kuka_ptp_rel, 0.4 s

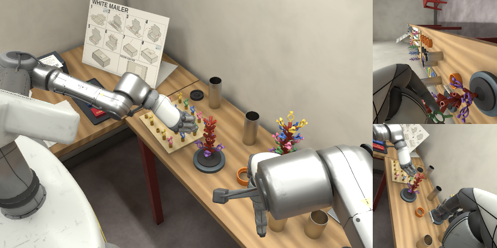R joints 80 96 -49 133 -71 64 -161, 388 -196 389, 0 0 -100, 71 70 0, 104, tips 9 -10 133, 25 112 135, 7 113 135, -11 113 131. L joints 31 77 -51 134 50 -23 -45, 571 214 160, 78 -14 -61, 20 98 3, 9, tips 16 -33 134, 17 -66 135, 7 -48 70, -11 -45 62. Torso joints 721. Base. Camera 69 -405 960, 43 56 -71, 77 -64 -3

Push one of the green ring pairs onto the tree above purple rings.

R: PTP_REL {A1 -0.05, A2 0.02, A3 -0.02, A4 -0.02, A5 0.00, A6 -0.03, A7 -0.06}
L: PTP_REL {A1 -19.17, A2 -16.24, A3 10.23, A4 0.85, A5 -28.74, A6 -1.44, A7 1.19}
L: GRIP(0.0)
